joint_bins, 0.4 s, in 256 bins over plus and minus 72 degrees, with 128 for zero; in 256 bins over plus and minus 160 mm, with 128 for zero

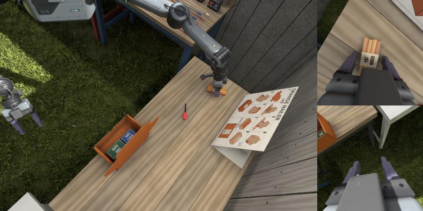R joints 80 49 -84 108 -61 -25 122, 580 -179 149, 52 20 -83, 31 -95 -3, 64. L joints 71 65 -93 32 -58 2 127, 442 803 18, 13 28 -95, 91 -41 0, 76. Torso joints 363. Base. Camera 975 217 1025, -42 18 -89, 20 97 10

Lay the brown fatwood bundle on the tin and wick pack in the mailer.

128 128 128 128 128 128 128 174 131 129 119 131 130 131 132 28 128 128 128 128
